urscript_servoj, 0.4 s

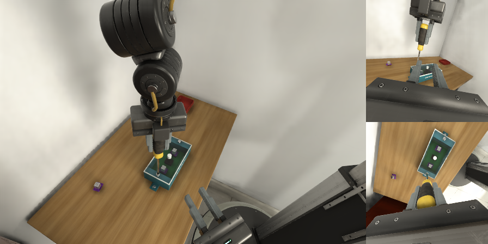R joints 73 27 -110 102 -66 -21 69, 432 -196 935, 1 0 -100, -100 -8 -1, 29. L joints 5 14 -55 72 -16 28 5, 354 -74 894, 35 -94 0, -94 -35 0, 28. Torso joints 945. Camera 450 83 1326, -17 -66 -73, -98 15 10
servoj([1.2693, 0.4765, -1.9171, 1.7866, -1.1460, -0.3684, 1.2002]) # right
rq_move(188) # right
servoj([0.0857, 0.2445, -0.9552, 1.2617, -0.2788, 0.4962, 0.0814]) # left
rq_move(191) # left
set_torso([0.945])

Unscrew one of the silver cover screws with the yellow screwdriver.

servoj([1.3232, 0.4521, -2.0088, 1.7882, -1.0731, -0.3366, 0.3206]) # right
rq_move(255) # right
